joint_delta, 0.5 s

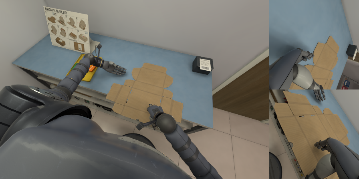R joints 7 18 -60 124 1 -85 27, 301 12 839, -8 -11 -99, 79 60 -13, 96, tips 15 -12 123, 21 106 124, 4 106 125, -13 107 122, -28 104 102. L joints 14 40 -3 65 100 -76 50, 522 330 891, 5 -100 -1, -54 -4 84, 96, tips 15 12 123, 22 -104 125, 4 -106 125, -13 -107 122, -28 -104 102. Torso joints 770. Base. Head 26 60. Camera 110 30 1464, 45 22 -87, 44 -90 0

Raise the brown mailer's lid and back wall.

R483477461506480492496500t500500500i500500500m500500500r500500500 L511443548403589481541500t500500500i500499500m500500500
